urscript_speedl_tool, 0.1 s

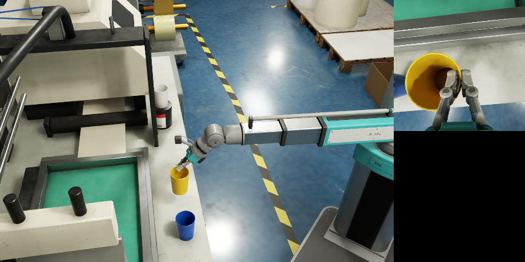R -69 1070 1095, -67 74 -8, -10 1 99, 4. Camera 2117, 0 63 78, 100 0 0

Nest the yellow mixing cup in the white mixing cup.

speedl(in_tool([0.074, -0.001, -0.074, 0.00, 0.02, 0.00]), a=5)
rq_move(255)
